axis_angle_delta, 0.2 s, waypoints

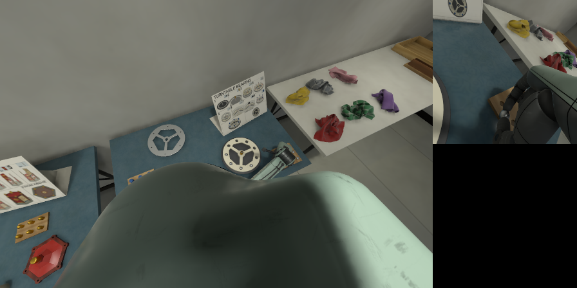R 236 -543 819, 0 -1 -100, 43 -90 1, 5, tips 22 37 129, 24 70 131, 8 53 77, -14 50 69. Base. Camera 87 -30 1678, 41 -22 -89, -47 -88 0

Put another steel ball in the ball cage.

position: 1.7 4.3 0.1; rotation: 0.38 -0.25 0.89 1.1; gripper: 0.0; thumb: 0.0 0.4 -0.2; index: 0.1 -0.6 -0.2; middle: 0.0 0.1 -0.1; ring: 0.0 0.0 -0.1
base: 0.0 0.0 0.0
